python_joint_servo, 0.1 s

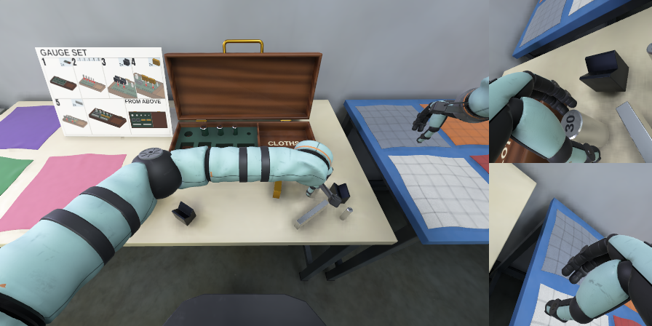R joints 88 100 -84 106 -125 64 -141, 518 -453 182, 1 0 -100, 94 -34 1, 32, tips 13 17 105, 18 62 105, 4 62 105. L joints 82 5 -72 80 65 -76 72, 442 -206 47, 0 0 -100, -71 71 0, 50, tips 12 -8 105, 18 -71 106, 3 -71 105. Torso joints 237. Base. Head 0 43. Camera 144 -3 517, 63 0 -77, 0 -100 0
right.servo_j([1.529, 1.748, -1.470, 1.857, -2.184, 1.121, -2.464])
right.gripper.move(0.032)
right.move_thumb(0.013, 0.017, 0.105)
right.move_index(0.018, 0.062, 0.105)
right.move_middle(0.004, 0.062, 0.105)
left.servo_j([1.437, 0.093, -1.263, 1.404, 1.134, -1.333, 1.262])
left.gripper.move(0.050)
left.move_thumb(0.012, -0.008, 0.105)
left.move_index(0.018, -0.071, 0.106)
left.move_middle(0.003, -0.071, 0.105)
torso.move(0.237)
base.move(0.000, 0.000, 0.000)
head.move(-0.001, 0.751)

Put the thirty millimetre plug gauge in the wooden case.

right.move_index(0.018, 0.061, 0.105)
left.servo_j([1.438, 0.093, -1.263, 1.404, 1.135, -1.333, 1.262])
left.gripper.move(0.046)
left.move_thumb(0.012, -0.011, 0.105)
left.move_index(0.018, -0.067, 0.106)
left.move_middle(0.003, -0.066, 0.105)
